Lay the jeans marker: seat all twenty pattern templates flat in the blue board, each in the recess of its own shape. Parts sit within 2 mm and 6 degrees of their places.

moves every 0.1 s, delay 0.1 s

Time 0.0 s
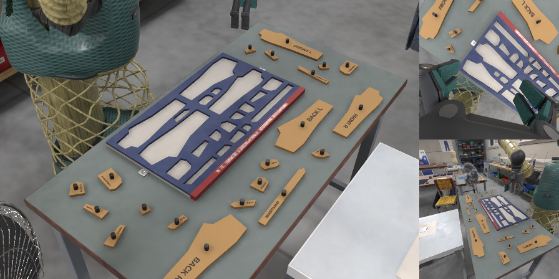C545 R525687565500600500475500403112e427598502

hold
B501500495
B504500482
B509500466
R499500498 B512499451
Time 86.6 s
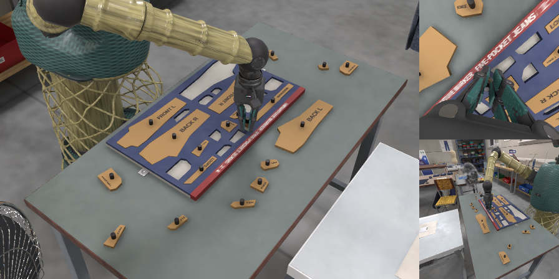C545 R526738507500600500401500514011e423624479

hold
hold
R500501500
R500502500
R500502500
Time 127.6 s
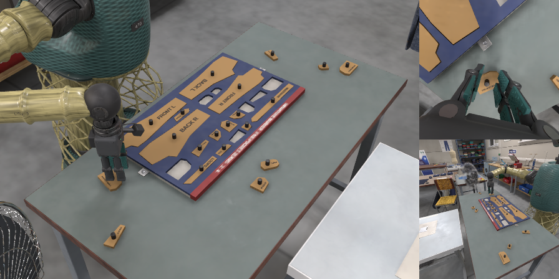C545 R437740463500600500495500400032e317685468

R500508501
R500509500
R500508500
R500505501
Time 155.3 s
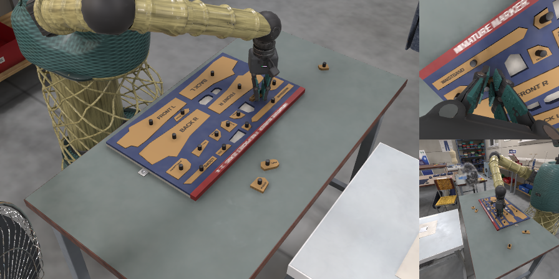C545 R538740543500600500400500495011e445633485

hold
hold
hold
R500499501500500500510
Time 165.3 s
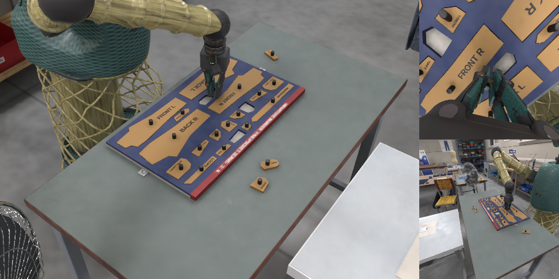C545 R503741549500600500403500525011e425623480

hold
hold
R500498501
R500495501
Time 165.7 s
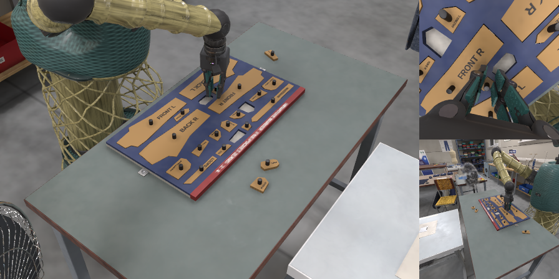C545 R503741549500600500403500526020e425623480

R500490500
R500484500
R502482502500499500512e495495502
R507489507500496500500e505499503
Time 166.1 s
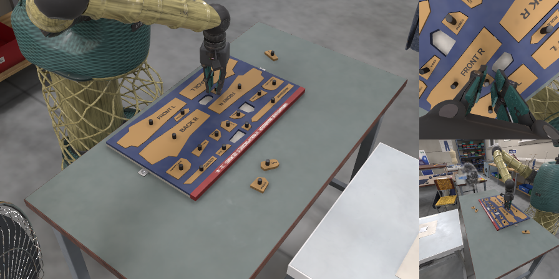C545 R503736549500600500403500525020e423621481

R514497514500492500500e517502507
R522501521500487500500e529503512
R529500528500483500500e537505516
R536500535500478500500e544508520
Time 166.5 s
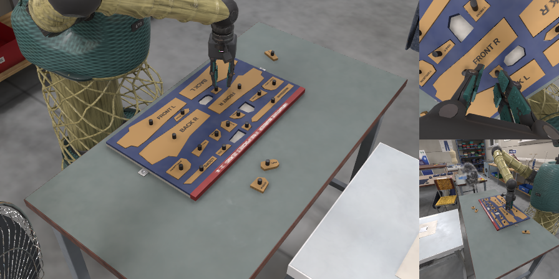C545 R511734556500600500401500510032e429621483

R540501539500476500500e547511523
R541500540500475500500e547513524
R541499541500475500500e545514525
R541500541500475499500e544515527
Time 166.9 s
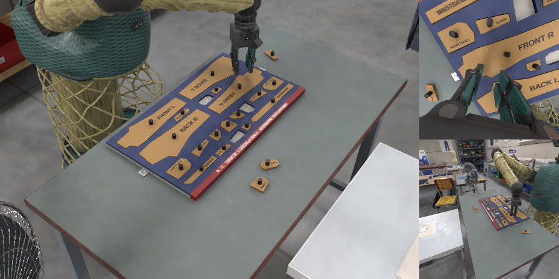C545 R528734573499600500403499474032e450625493

R541501541500475499500e541517527
R541500541501475499500e540518529
R539501538501476499500e536518529
R535503533500479499500e531517527
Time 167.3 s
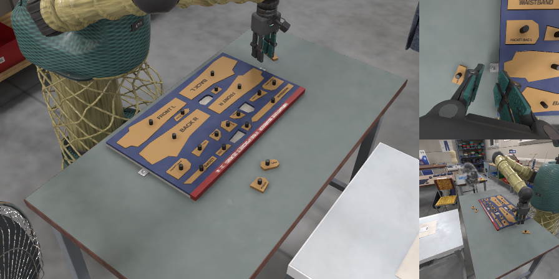C545 R546734591499600500420499440032e468633506

R528506527500484499500e526517523
R520510519500488499500
R512512511500492499500
R505507505
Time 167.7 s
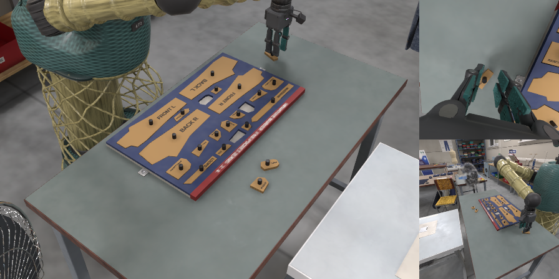C545 R557738601499600500435499424032e480640516

hold
hold
hold
R500505500
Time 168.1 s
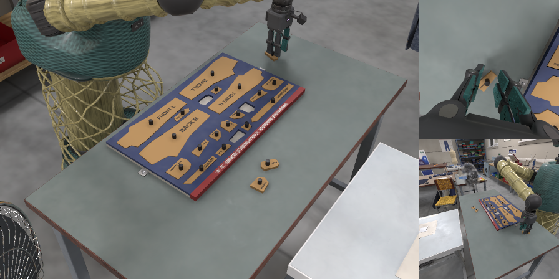C545 R557739602500600500436500423032e482641518

R500509500
R499510500
R499509500e502507498
R500506500
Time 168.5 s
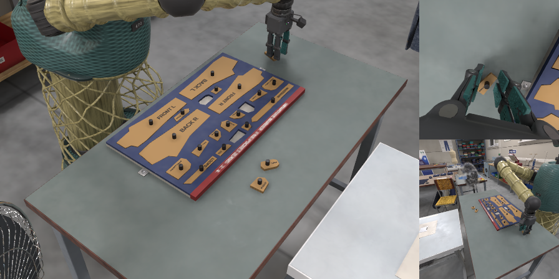C545 R557742602500600500436500423032e482642518

R500503500
R500501500
R500500500500500500468
hold
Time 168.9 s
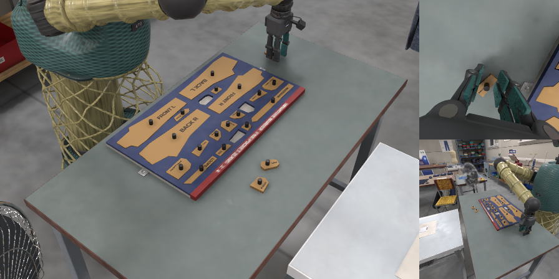C545 R557744602500600500436500423032e483644517

R500500500
hold
hold
hold
R500496500
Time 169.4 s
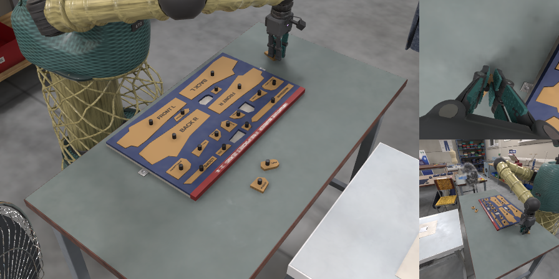C545 R557744602500600500436500423011e483644517

R500490500
R500483500
R499480499e495492498
R497480494500502500500e492492493
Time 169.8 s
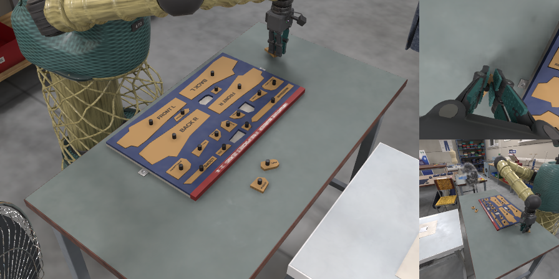C545 R557738602500600500436500423011e482641517

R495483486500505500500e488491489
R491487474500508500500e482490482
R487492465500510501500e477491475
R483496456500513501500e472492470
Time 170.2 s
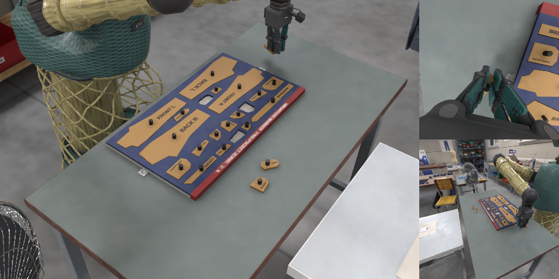C545 R554732593501600500430500429011e476637512

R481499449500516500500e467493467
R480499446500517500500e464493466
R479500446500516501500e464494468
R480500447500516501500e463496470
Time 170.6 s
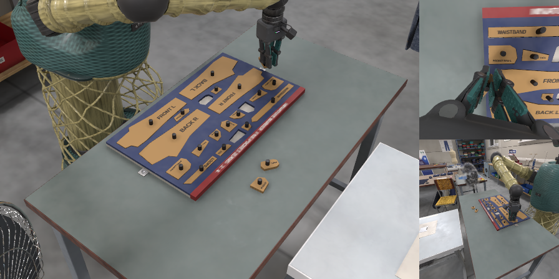C545 R546731571501600500415501447011e462634498

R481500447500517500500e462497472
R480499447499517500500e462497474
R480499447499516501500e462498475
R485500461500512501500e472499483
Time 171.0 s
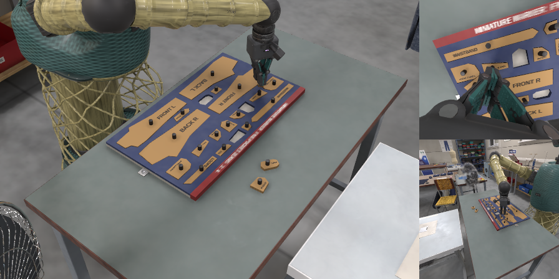C545 R537731548501600500405501470000e445633485

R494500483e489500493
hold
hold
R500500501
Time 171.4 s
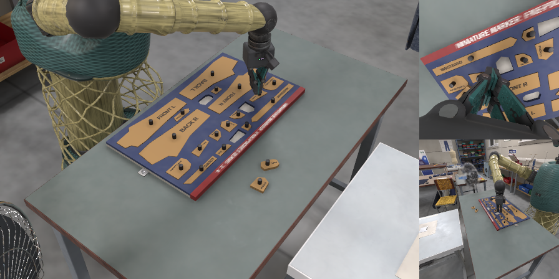C545 R534731541500600501403500477000e438633481

hold
R501498503500502500532
R502495508500505500500
R504495514499509500500
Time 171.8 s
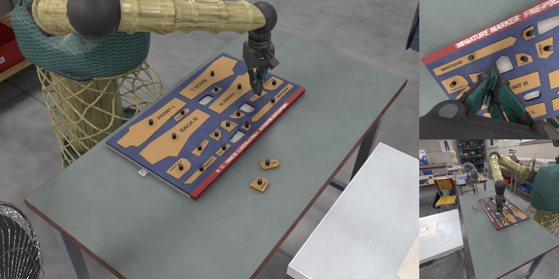C545 R534731541500600501402500479004e438632481

R507497522499514500500e515491515
R509499528500518500500e519491518
R509501530500520500500e520490520
R507503527500518499500
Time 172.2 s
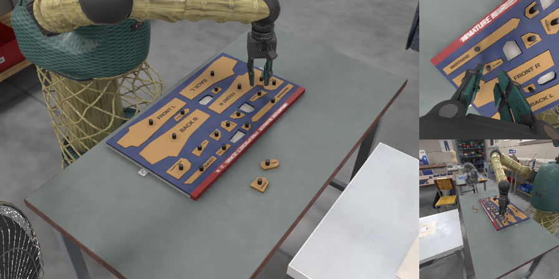C545 R538730551500600500400500502032e444628487

R505508520500513498500
R503509511501507497500
R501505504501503498500
hold
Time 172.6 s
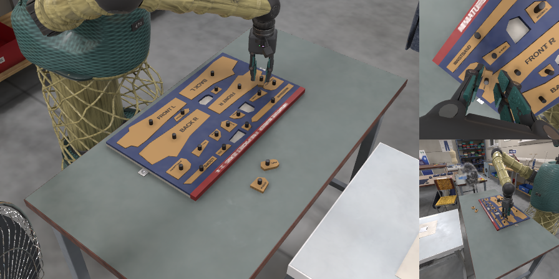C545 R540733559503600500402503519032e450625494

hold
hold
R501506500500500501500
R502512500500500502500
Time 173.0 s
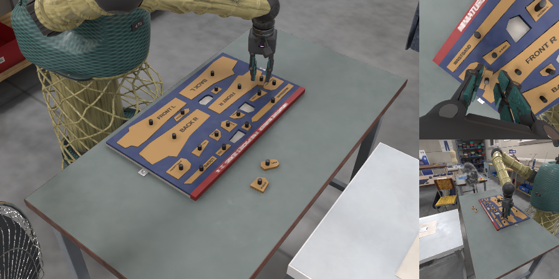C545 R540733559503600500402503519032e450625494

R502514500500500502500e508509500
R500511500e506509499
R499508500500500501500
R500504500
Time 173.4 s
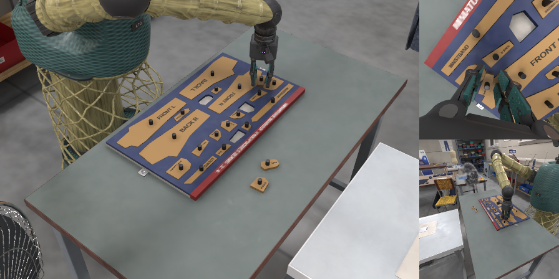C545 R540738558500600500402500519032e453628494

hold
hold
R499500500500500500468
hold
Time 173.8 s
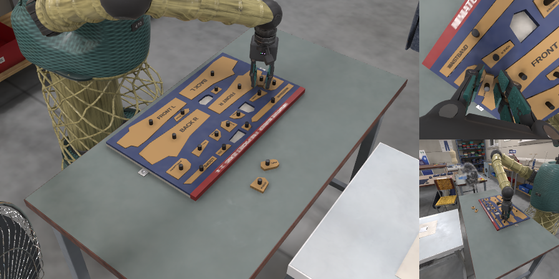C545 R540739558500600500402500519032e453629494

hold
hold
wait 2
R500496501
R500490501
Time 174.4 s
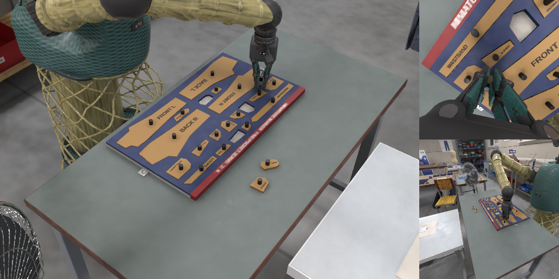C545 R540739558500600500402500519010e453629494

R500483500
R500480499e492493499
R498484493500501500500e490495495
R494490485500503500500e486496492
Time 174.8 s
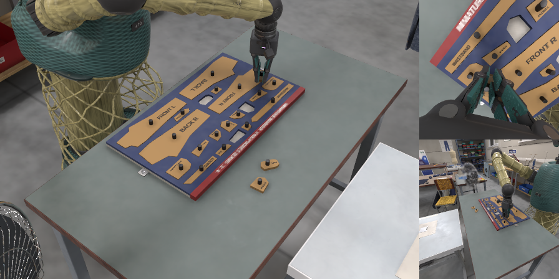C545 R540733558500600500402500519010e451626494

R489495474500506500500e480497487
R485498464500509500500e473499482
R482499454500511500500e467501478
R479500446499513500500e462502476
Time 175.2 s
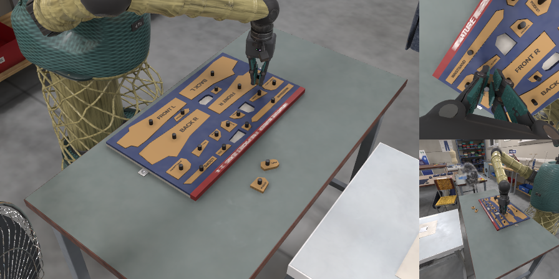C545 R536730548500600500404500527010e442625488

R478500444499513500500e461503477
R478500444500513501500e460503478
R478500444500513501500e460504480
R479500444499513500500e461505482
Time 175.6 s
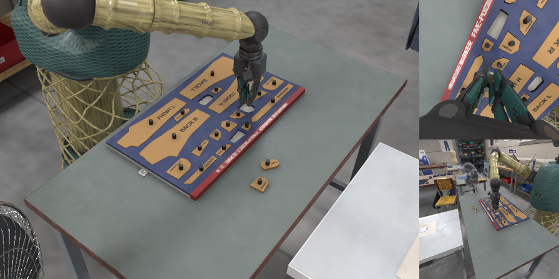C545 R526730524500600501411500545010e425626478

R481503451499512500500e468507485
R484508459499510501500e475507488
R488513470499507501500
R493514480499504500500
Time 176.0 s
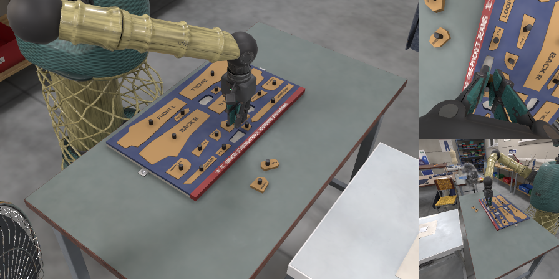C545 R518732502500600500420500560010e410630471

R497510490499502500500
R499506498500501500500
hold
hold
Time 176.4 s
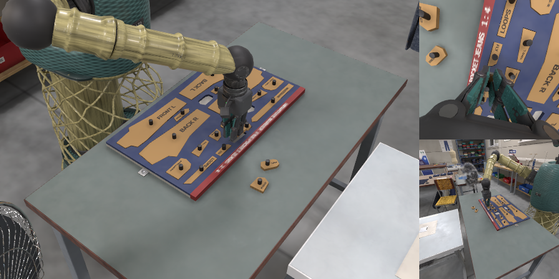C545 R515737496500600500423500564010e408631469

hold
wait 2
R501499501
hold
hold
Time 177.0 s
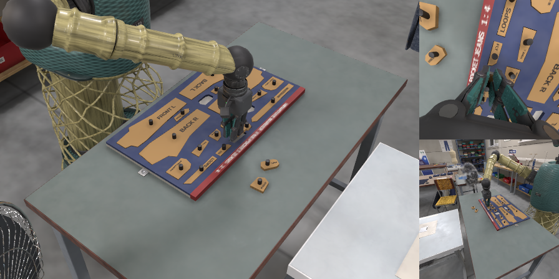C545 R516737497500600500423500564010e409631469

hold
R500503501
R500506501
R500506500
R500504500
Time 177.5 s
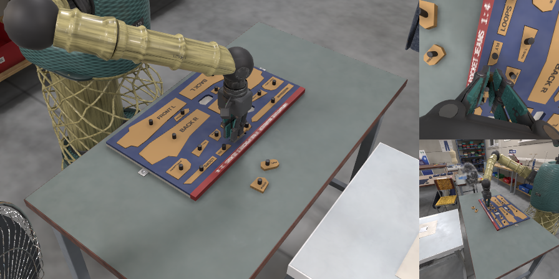C545 R516738497500600500423500564010e409632469

R500502500
R500502500e499504498
R500503500
R500505500
